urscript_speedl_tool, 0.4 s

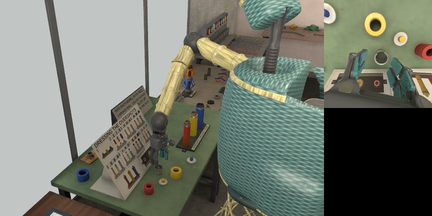R -13 981 1264, 0 100 1, -66 1 -75, 63. Base. Camera 1064, 0 47 88, 100 0 0

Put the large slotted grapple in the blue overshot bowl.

speedl(in_tool([0.004, 0.025, 0.014, 0.01, -0.01, -0.03]), a=5)
rq_move(111)
set_base([0.000, 0.000, 0.000])
